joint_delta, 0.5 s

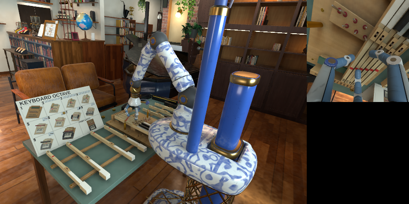R joints 6 38 -1 116 -2 24 -95, 480 -54 75, 4 -3 -100, -1 100 -3, 48, tips 0 -17 147, 34 20 147, -34 20 147. Torso joints 574. Base. Camera -282 758 650, 55 -74 -38, -78 -62 8

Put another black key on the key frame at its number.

R528468506500497531479499t500500500i500500500m500500500
